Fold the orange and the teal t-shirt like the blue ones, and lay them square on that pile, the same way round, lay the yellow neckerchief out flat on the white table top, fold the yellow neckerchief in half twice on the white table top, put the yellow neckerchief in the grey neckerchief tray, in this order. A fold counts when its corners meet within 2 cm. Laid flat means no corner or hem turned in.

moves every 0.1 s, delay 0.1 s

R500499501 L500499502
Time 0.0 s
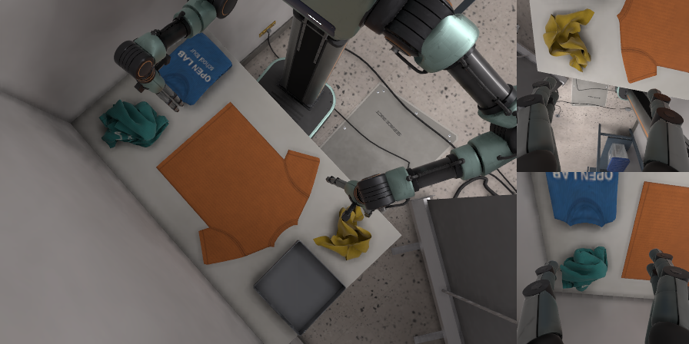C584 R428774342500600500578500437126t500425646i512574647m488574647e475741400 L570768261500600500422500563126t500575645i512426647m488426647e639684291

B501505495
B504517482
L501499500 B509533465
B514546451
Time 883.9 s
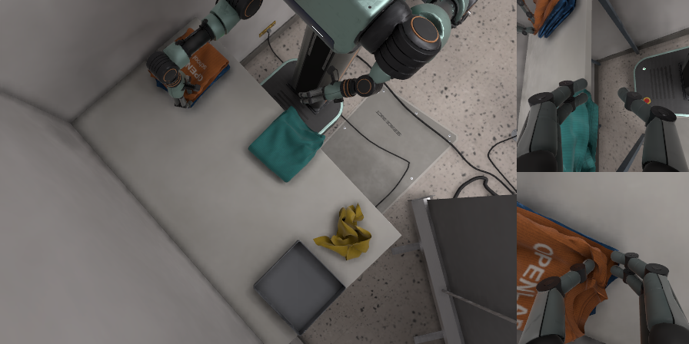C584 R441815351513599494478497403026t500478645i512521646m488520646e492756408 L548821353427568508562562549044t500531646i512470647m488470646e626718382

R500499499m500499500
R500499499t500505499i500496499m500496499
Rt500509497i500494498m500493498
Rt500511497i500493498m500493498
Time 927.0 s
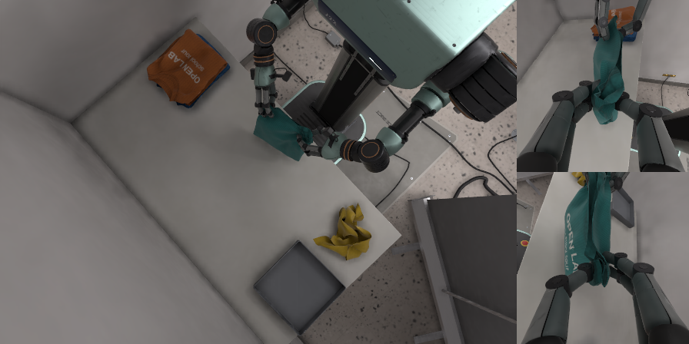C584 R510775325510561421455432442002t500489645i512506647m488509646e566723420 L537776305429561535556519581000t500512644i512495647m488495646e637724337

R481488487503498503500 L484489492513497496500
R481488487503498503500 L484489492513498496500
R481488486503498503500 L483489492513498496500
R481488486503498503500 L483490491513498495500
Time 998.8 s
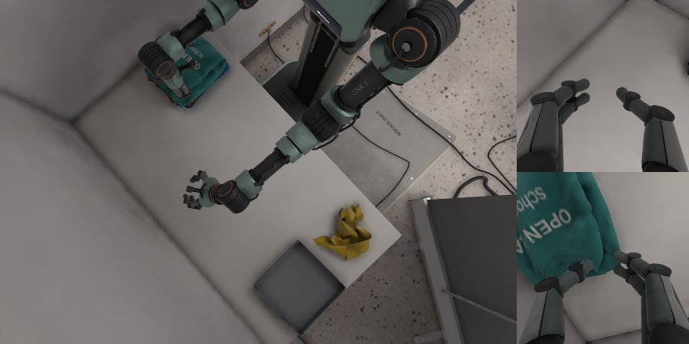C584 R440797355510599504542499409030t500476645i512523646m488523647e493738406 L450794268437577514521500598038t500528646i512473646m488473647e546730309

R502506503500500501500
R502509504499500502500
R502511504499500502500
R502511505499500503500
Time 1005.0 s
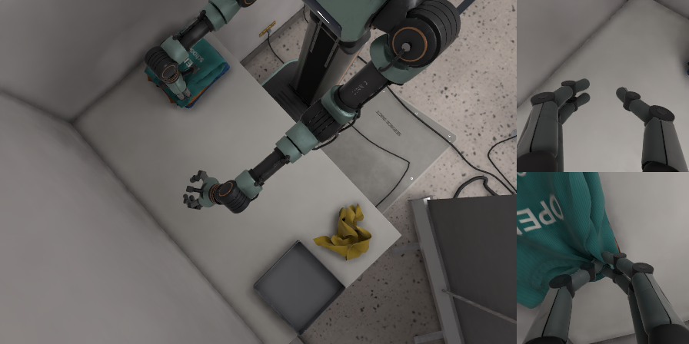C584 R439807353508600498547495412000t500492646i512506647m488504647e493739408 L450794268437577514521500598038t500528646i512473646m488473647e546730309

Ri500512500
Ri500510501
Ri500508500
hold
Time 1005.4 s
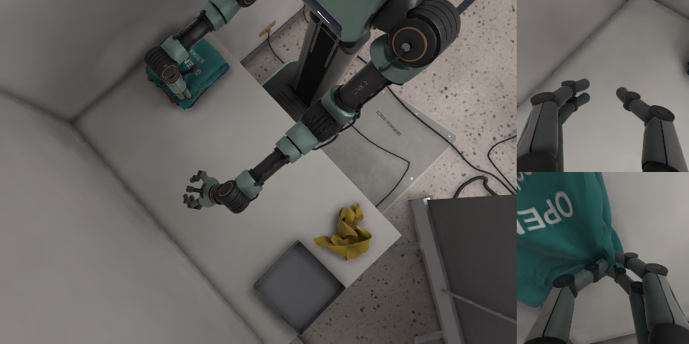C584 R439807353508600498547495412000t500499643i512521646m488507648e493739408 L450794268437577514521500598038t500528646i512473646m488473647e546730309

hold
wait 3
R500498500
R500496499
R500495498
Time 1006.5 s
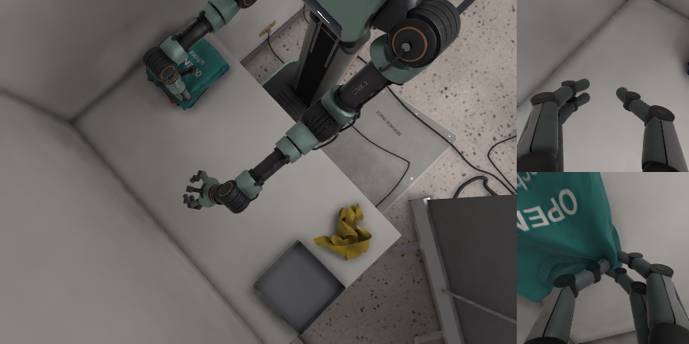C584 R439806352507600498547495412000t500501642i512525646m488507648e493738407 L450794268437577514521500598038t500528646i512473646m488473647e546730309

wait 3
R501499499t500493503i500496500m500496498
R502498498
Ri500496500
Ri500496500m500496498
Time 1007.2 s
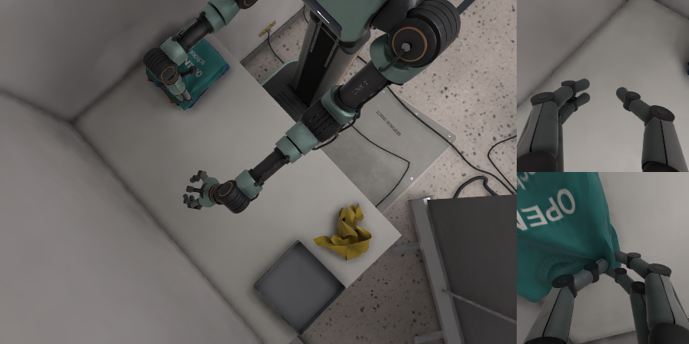C584 R439806351508600498547495412001t500497644i512522646m488508648e493738406 L450794268437577514521500598038t500528646i512473646m488473647e546730309

R501499500t500498501i500496500
Ri500496500
Ri500496500
Ri500496500
Ri500496500m500498499
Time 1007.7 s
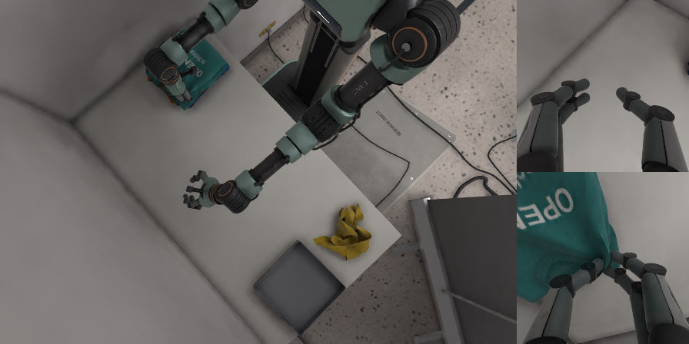C584 R439805351508600498547495412001t500493645i512517646m488507647e493738406 L450794268437577514521500598038t500528646i512473646m488473647e546730309

Ri500496500
Ri500496500
Ri500495500
Ri500495500
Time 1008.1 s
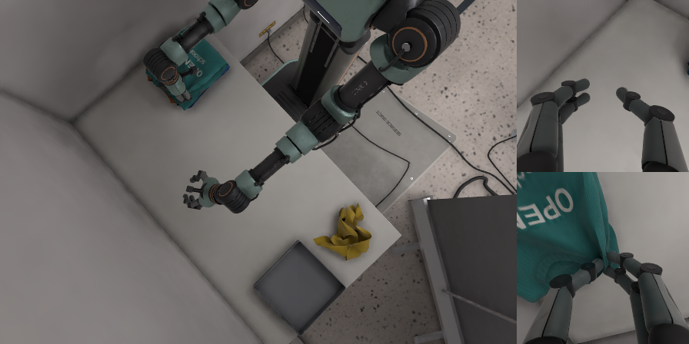C584 R439805351508600498547495412000t500493645i512513647m488507647e493738406 L450794268437577514521500598038t500528646i512473646m488473647e546730309

Ri500495500
Ri500495500
Ri500494500
Ri500494499
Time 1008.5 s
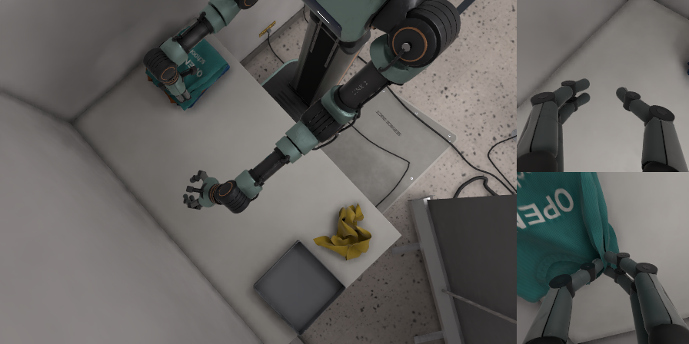C584 R439805351508600498547495412000t500492646i512509647m488507647e493738406 L450794268437577514521500598038t500528646i512473646m488473647e546730309

Rt500501500i500493499
Ri500495499
Rt500512494i500490495m500490495
Rt500523487i500482490m500482491
Rt500530481i500476486m500476487
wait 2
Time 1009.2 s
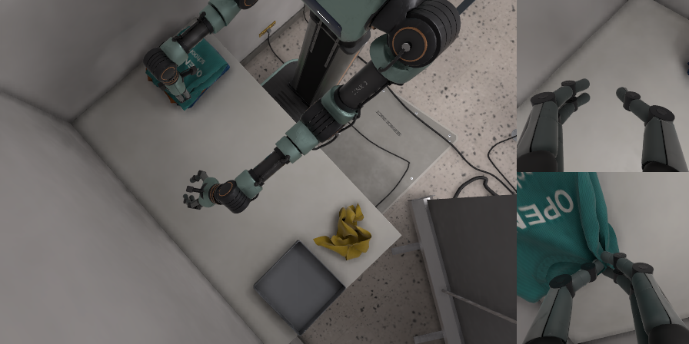C584 R439805351508600498547495412000t500494645i512504646m488504646e493738406 L450794268437577514521500598038t500528646i512473646m488473647e546730309

hold
R501499500
R501499499499499500500
R500498496
R500497495499499499500
R500497494499499499500
R500497494498499499500
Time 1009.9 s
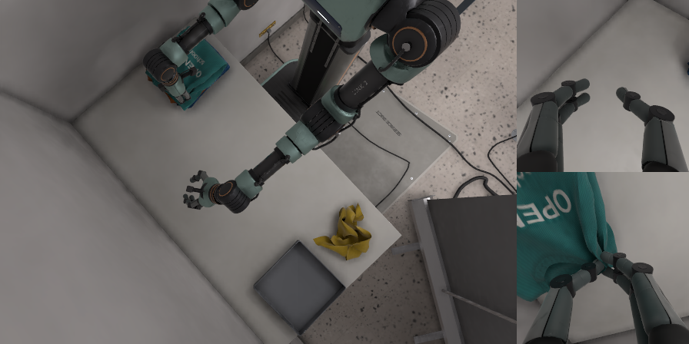C584 R439805349508600497548493413000t500494645i512504646m488504646e493738405 L450794268437577514521500598038t500528646i512473646m488473647e546730309

R500498494498499499500
R500499494498499498500
R500499494
R499499494499499499500
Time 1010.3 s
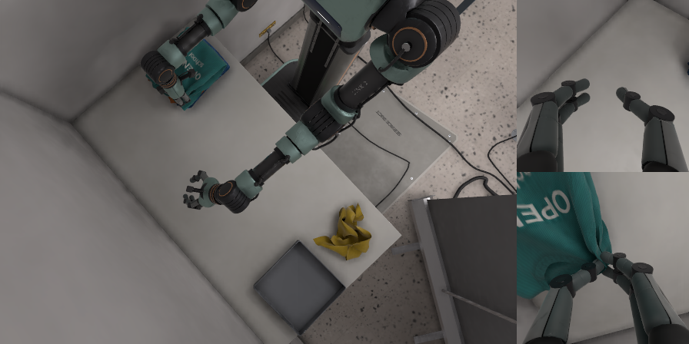C584 R439805347510599495549490414000t500494645i512504646m488504646e491738404 L450794268437577514521500598038t500528646i512473646m488473647e546730309

R500501494499499499500
R500502495499499499500
R500503496499499500500
R500504497499499500500
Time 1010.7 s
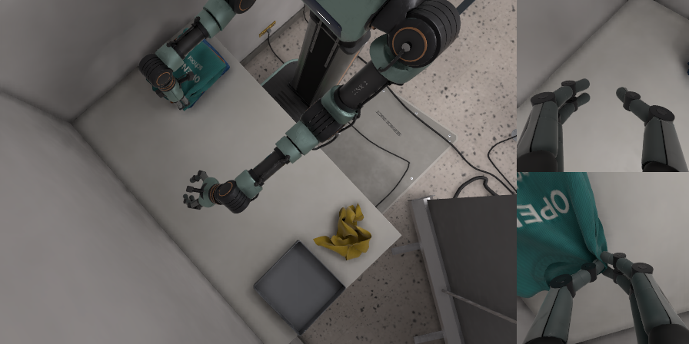C584 R439805344512599494550489414000t500494645i512504646m488504646e489737402 L450794268437577514521500598038t500528646i512473646m488473647e546730309

R500503497
R500502498
hold
hold
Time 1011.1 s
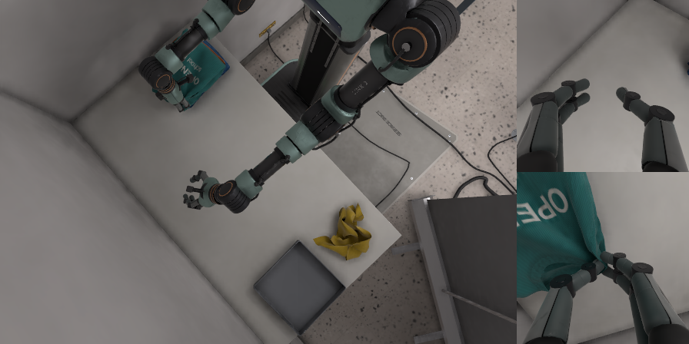C584 R438807342512599493551488415000t500494645i512504646m488504646e489737401 L450794268437577514521500598038t500528646i512473646m488473647e546730309

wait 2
R501499502
R502499503500501500500
R502499505501502500500
R503499506501503501500
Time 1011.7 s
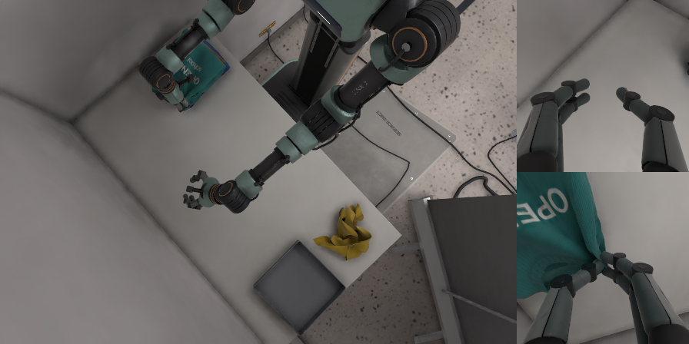C584 R438807343512599493551488415000t500494645i512504646m488504646e489737401 L450794268437577514521500598038t500528646i512473646m488473647e546730309

R503499507501504501500
R504500507501504501500
R503502507502504501500
R503503505502504500500
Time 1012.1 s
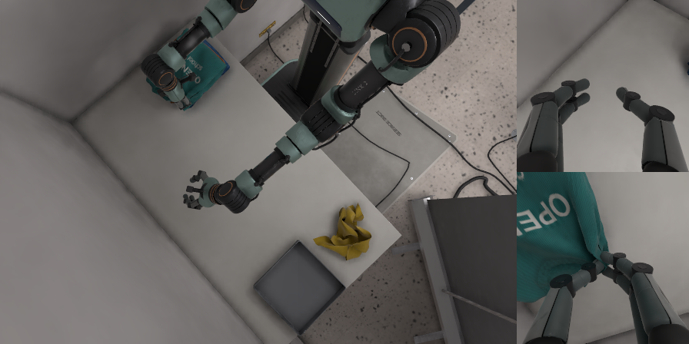C584 R439807345511599494547490412000t500494645i512504646m488504646e491738403 L450794268437577514521500598038t500528646i512473646m488473647e546730309

R502502504501503500500
R502501503
R501501502
R501500501
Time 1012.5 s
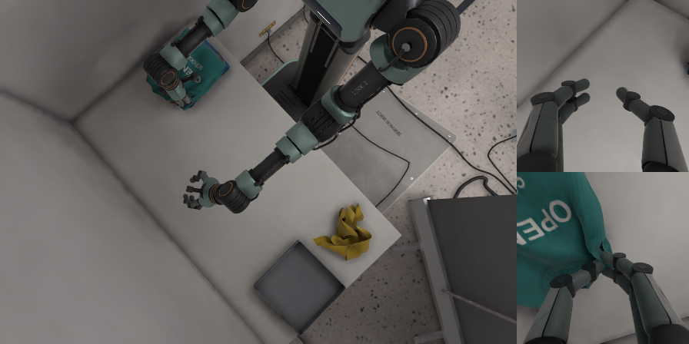C584 R440808347510599495543491410000t500494645i512504646m488504646e492738404 L450794268437577514521500598038t500528646i512473646m488473647e546730309

hold
hold
R501499500
R500499499500499500500
R500498497499497500500
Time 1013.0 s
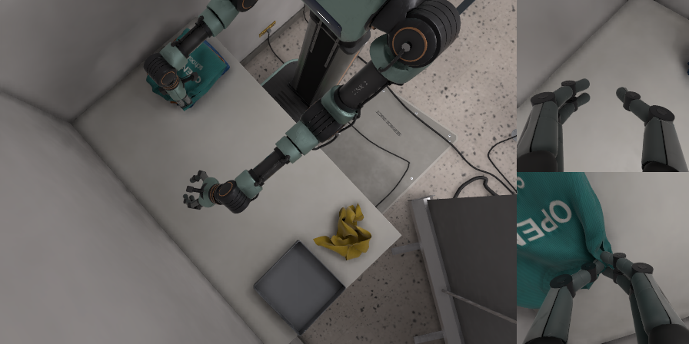C584 R440809347510599495543491410000t500494645i512504646m488504646e492738404 L450794268437577514521500598038t500528646i512473646m488473647e546730309

R500498496498495500500
R500499495498495499500
R500501495498495499500
R500502496499496499500
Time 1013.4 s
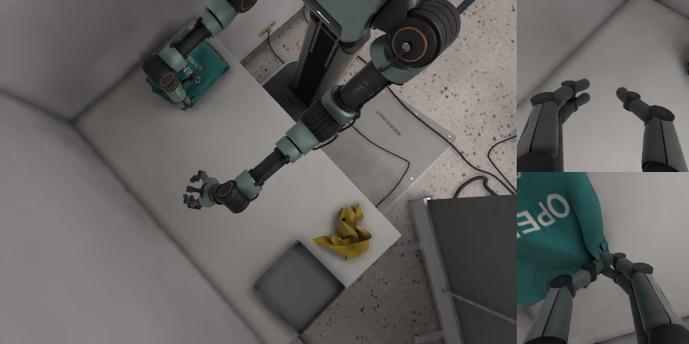C584 R440808345511599494549489413000t500494645i512504646m488504646e491738403 L450794268437577514521500598038t500528646i512473646m488473647e546730309

R501503498499496500500
R501502498
R501502499499498500500
hold
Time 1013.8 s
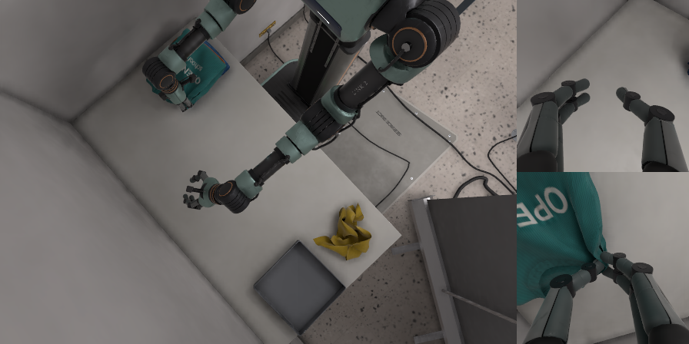C584 R440810344512599493553488416000t500494645i512504646m488504646e490737402 L450794268437577514521500598038t500528646i512473646m488473647e546730309

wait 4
Rt500523485i500482489m500481489
Rt500507494i500497496m500497496
Rt500486500i500515500m500515500
Rt500479501i500521501m500521501
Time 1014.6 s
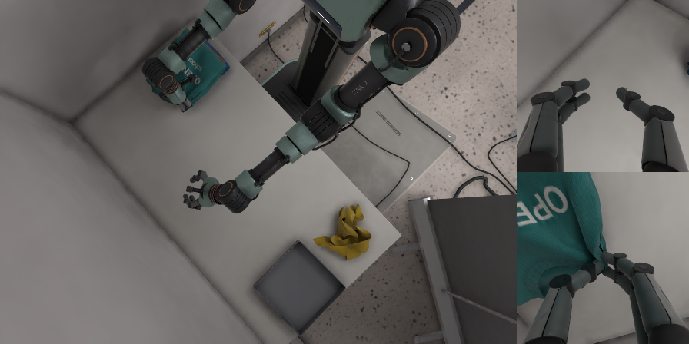C584 R440810343512599493553488416000t500494644i512505646m488505645e489737402 L450794268437577514521500598038t500528646i512473646m488473647e546730309

Rt500476502i500523501m500523501
Rt500486501i500514501m500514501
Rt500496500i500505500m500505500
hold
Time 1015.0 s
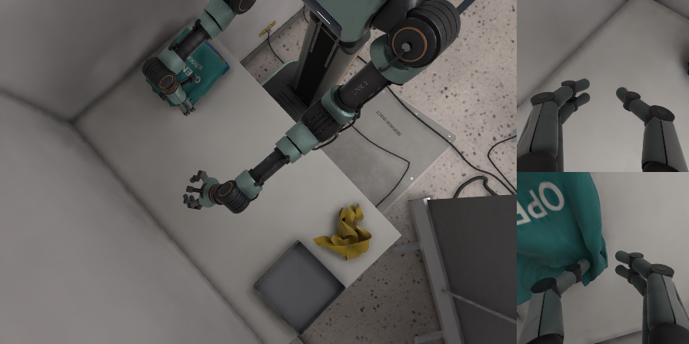C584 R440810343512599493553488416038t500471645i512527647m488527646e489737402 L450794268437577514521500598038t500528646i512473646m488473647e546730309

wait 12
R501498501
R501497501
R501495501
R501493501
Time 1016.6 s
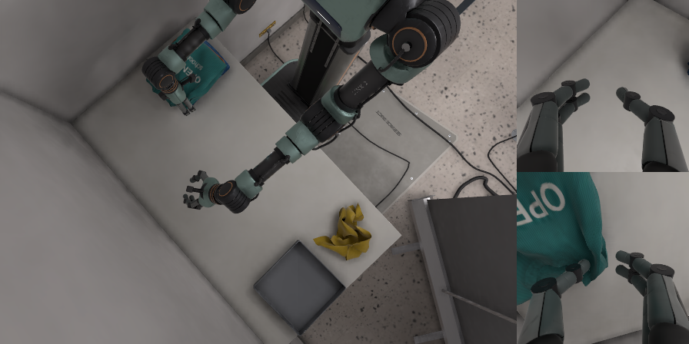C584 R440810344512599493553488416037t500473645i512526647m488526646e490737402 L450794268437577514521500598038t500528646i512473646m488473647e546730309

R501491500
R501490500
R501488501
R500486502
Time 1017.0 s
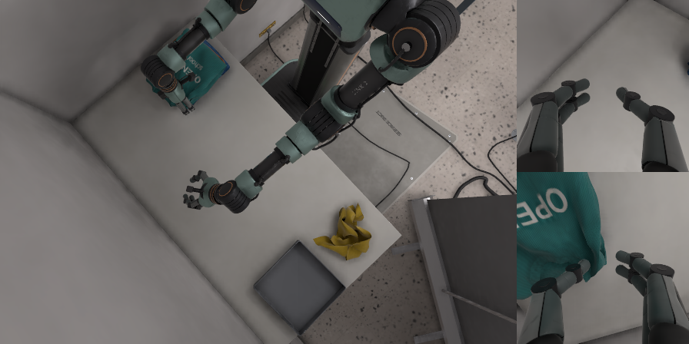C584 R440806343512599493553488416037t500473645i512526647m488526646e490737402 L450794268437577514521500598038t500528646i512473646m488473647e546730309

R499485503
R498484504
R498486503
R499492502
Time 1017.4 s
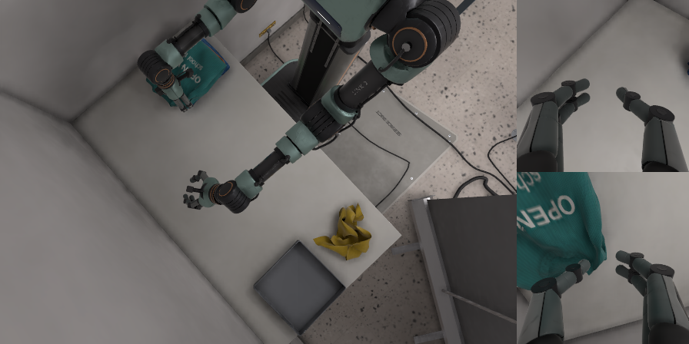C584 R439800344512599493553488416037t500473645i512526647m488526646e491738403 L450794268437577514521500598038t500528646i512473646m488473647e546730309

hold
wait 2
R499498502
R496497504501500501500
R492494508502499502500
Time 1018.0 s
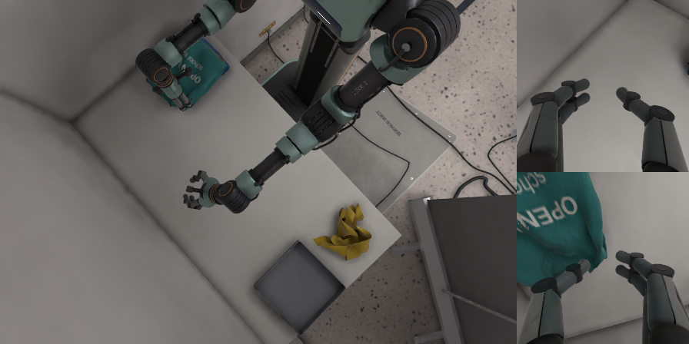C584 R439799345512599493553488416037t500473645i512526647m488526646e490738403 L450794268437577514521500598038t500528646i512473646m488473647e546730309

R488493511502498502500
R482491516503498503500
R477491520504497503500
R476492521505497504500
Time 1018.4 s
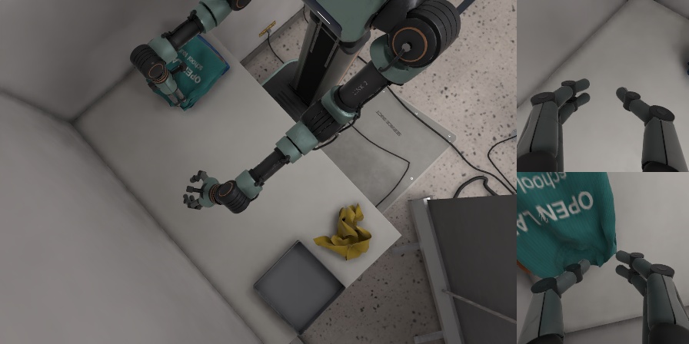C584 R433797349509600497555492417037t500473645i512526647m488526646e487738405 L450794268437577514521500598038t500528646i512473646m488473647e546730309

R475495522505497504500
R475497522504497505500
R475498523504496505500
R476499523504495505500
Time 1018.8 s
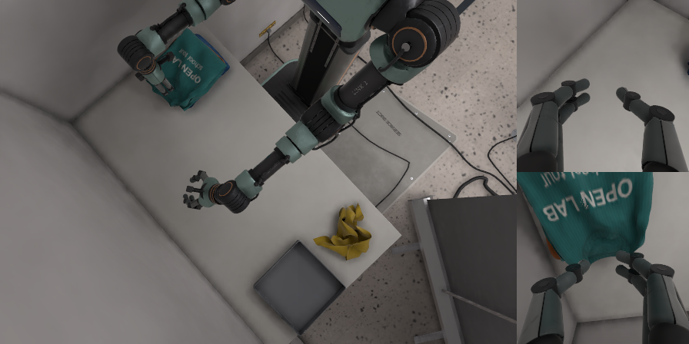C584 R422795358504600503559500419037t500473645i512526647m488526646e480737409 L450794268437577514521500598038t500528646i512473646m488473647e546730309

R476500522504495504500
R480501519503496504500
R484500514502497503500
R490500510
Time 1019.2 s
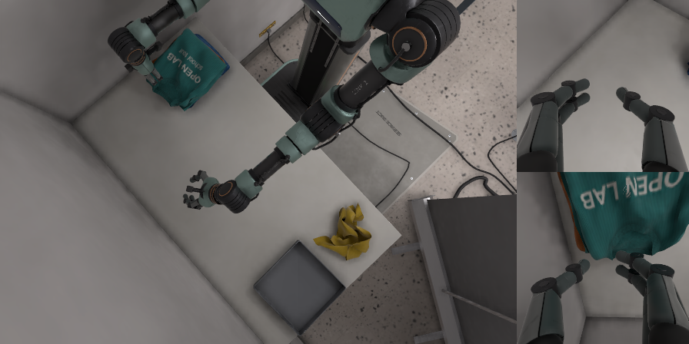C584 R412795367497600508564508424037t500473645i512526647m488526646e475736414 L450794268437577514521500598038t500528646i512473646m488473647e546730309

R494499506501499502500
hold
hold
hold
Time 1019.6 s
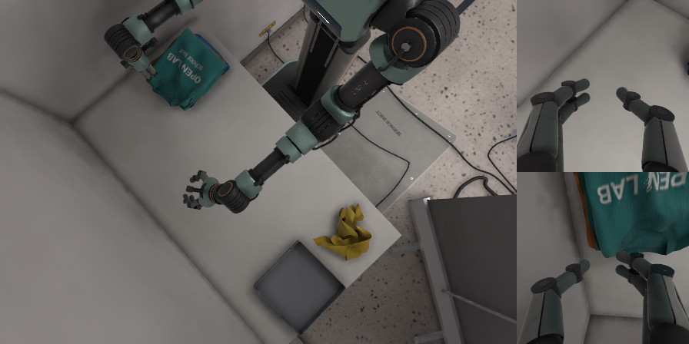C584 R409795370495599510565511425037t500473645i512526647m488526646e473735415 L450794268437577514521500598038t500528646i512473646m488473647e546730309

hold
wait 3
R501501500t500501500i500499500
R500503500499499499500t500508498i500494499m500494499
R499507499499498499500t500503500i500497500m500497500
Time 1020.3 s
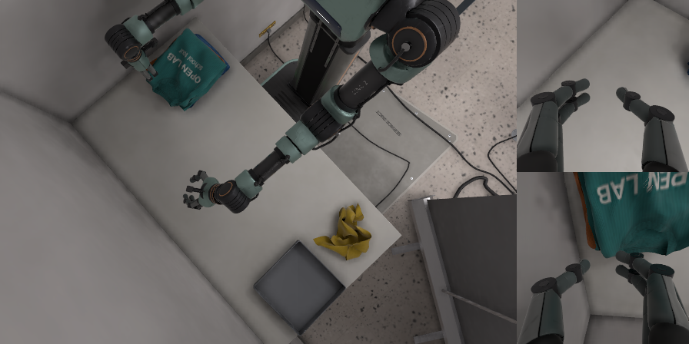C584 R409796370495599510565511425036t500473645i512526647m488526646e473735415 L450794268437577514521500598038t500528646i512473646m488473647e546730309

R497510499498498498500t500507499i500494499m500494499
R497512499498497498500t500516494i500487496m500487496
R497512499498497498500t500503500i500497500m500497500
R498512499498497498500t500496502i500502501m500502501
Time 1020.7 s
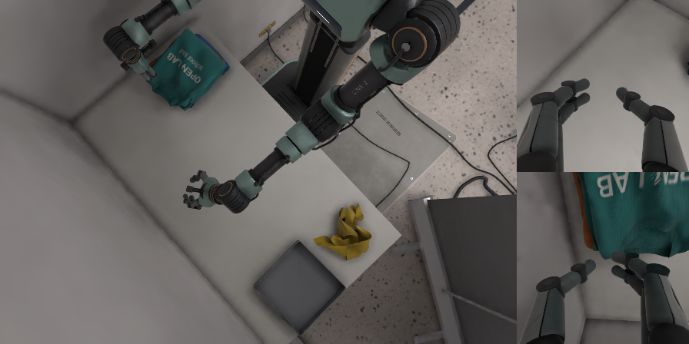C584 R407800369497600507568507427015t500485642i512517645m488517644e471735415 L450794268437577514521500598038t500528646i512473646m488473647e546730309

R498512499498496498500
R499512500498496498500
R500512500498497498500
R500512500
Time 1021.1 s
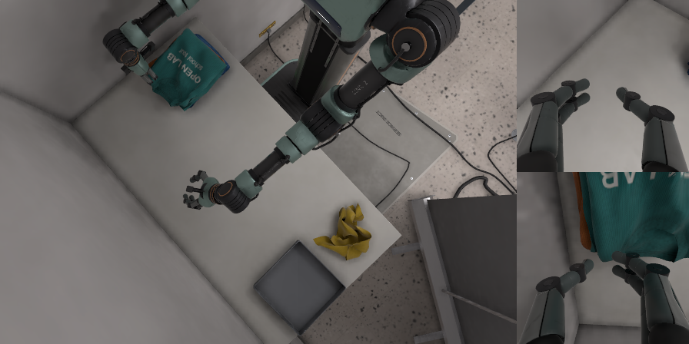C584 R407806368500600505572503431026t500478646i512521646m488521646e469734413 L450794268437577514521500598038t500528646i512473646m488473647e546730309

R500512500499499500500i500501500
R501513501
R502512501
R502509500
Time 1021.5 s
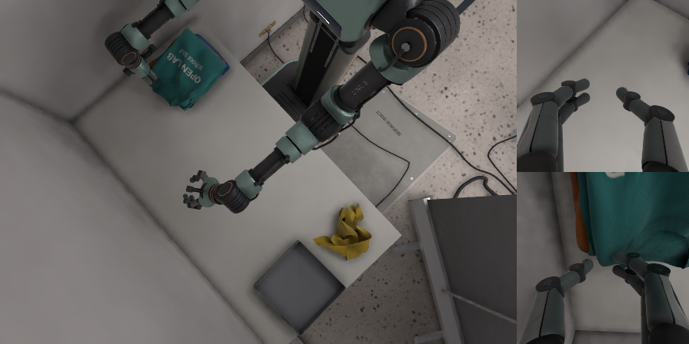C584 R406812368501600504573502431027t500477646i512522646m488522646e468733412 L450794268437577514521500598038t500528646i512473646m488473647e546730309

R501505500
hold
R501500500
hold
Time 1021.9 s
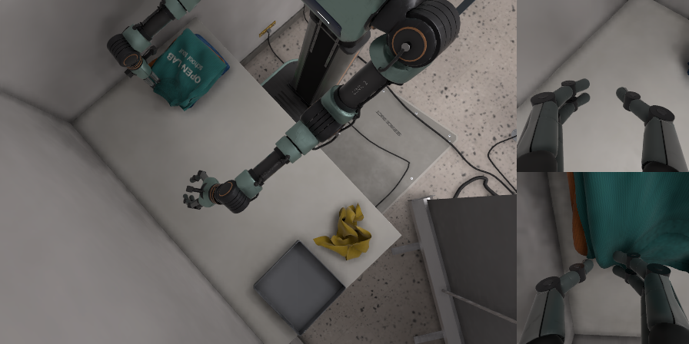C584 R406814368501600504573502431027t500477646i512522646m488522646e468733411 L450794268437577514521500598038t500528646i512473646m488473647e546730309

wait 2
R501499501501500502500
R502499502503500505500
R503499503503500506500
R503499505503500505500
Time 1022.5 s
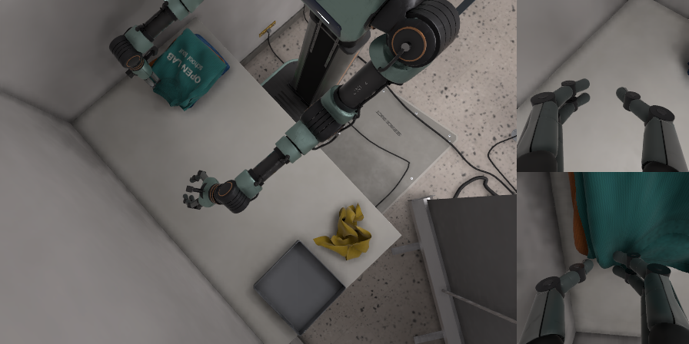C584 R406814369497600506573506432027t500477646i512522646m488522646e469734411 L449794268437577514521500598038t500528646i512473646m488473647e546730309

R502498506502500504500
R502498506
R501498507500500502500
R500498507
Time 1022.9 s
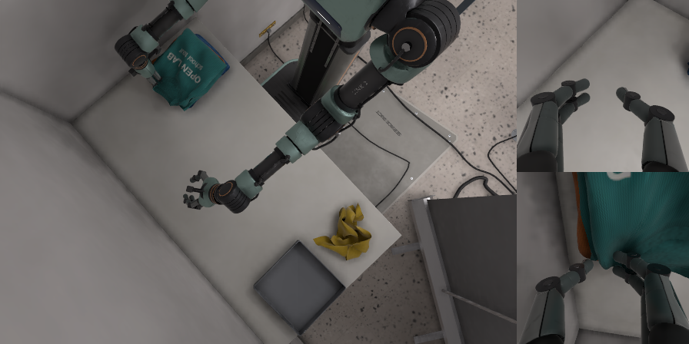C584 R407814371492599508572511432027t500477646i512522646m488522646e473735413 L450794268437577514521500598038t500528646i512473646m488473647e546730309

R501498507
R501498506
R501498505
R501498503
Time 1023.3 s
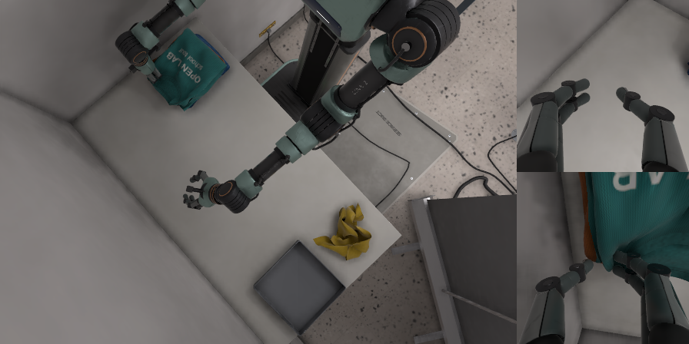C584 R407813373491599508572512432027t500477646i512522646m488522646e473735416 L450794268437577514521500598038t500528646i512473646m488473647e546730309

R501499502
hold
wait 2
Rt500506500i500495500m500496500
R502498500
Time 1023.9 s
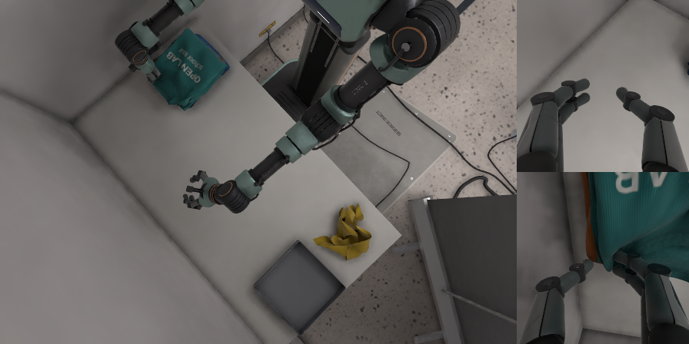C584 R407813374491599508572512432027t500477646i512522646m488522646e473735416 L450794268437577514521500598038t500528646i512473646m488473647e546730309

Rm500496500
R501498500t500506500i500495500m500496500
R501498500t500506500i500495500m500496500
R501497500i500495500m500496500
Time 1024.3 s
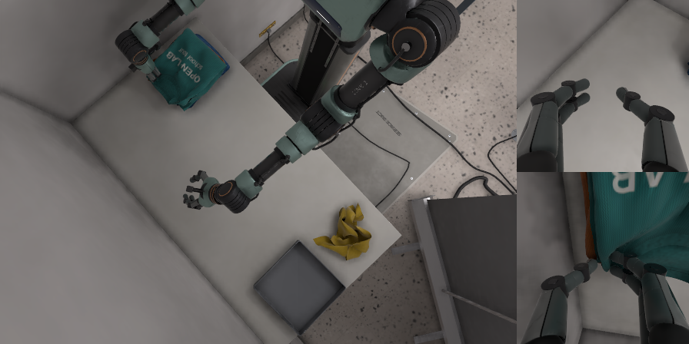C584 R407813374491599508572512432015t500485646i512517647m488517646e474735416 L450794268437577514521500598038t500528646i512473646m488473647e546730309

Rt500506500i500495500m500496500
R502498500t500506500i500495500m500496500
R502498500t500506500i500494500m500496500
R501497500t500506499i500494499m500496500
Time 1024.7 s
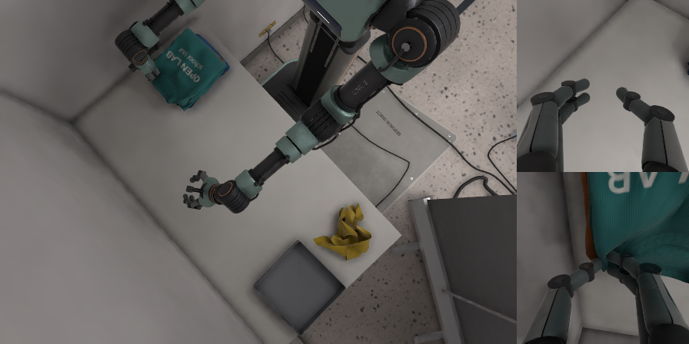C584 R407812373491599508572512432004t500491646i512513647m488513646e474736416 L450794268437577514521500598038t500528646i512473646m488473647e546730309

Rt500506499i500494499m500495500
Rt500506499i500494499
Ri500494500m500495500
Ri500493499m500495500
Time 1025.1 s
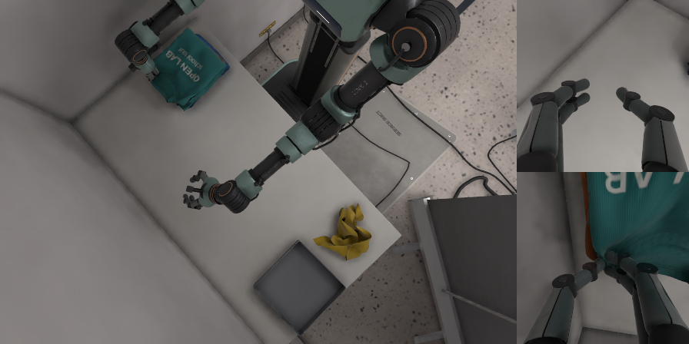C584 R407812373491599508572512432000t500495646i512510648m488509647e474736416 L450794268437577514521500598038t500528646i512473646m488473647e546730309

Rt500502499i500497499m500495500
Rm500494500
Rt500503499i500495498m500498499
Rt500514493i500487494m500491495
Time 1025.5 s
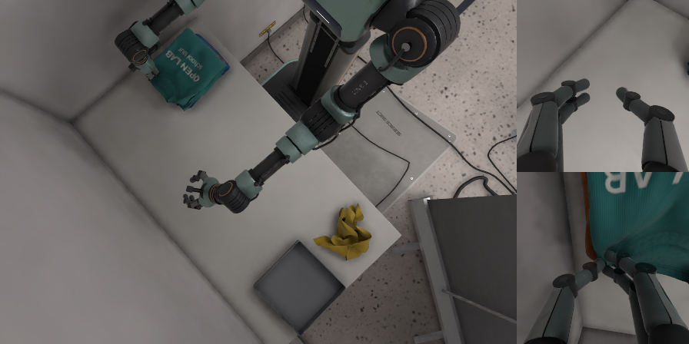C584 R407812373491599508572512432000t500494647i512510648m488505648e474736416 L450794268437577514521500598038t500528646i512473646m488473647e546730309

Rt500524486i500478490m500484490
Rt500530479i500473485m500478487
Rt500528481i500473486m500483490
hold
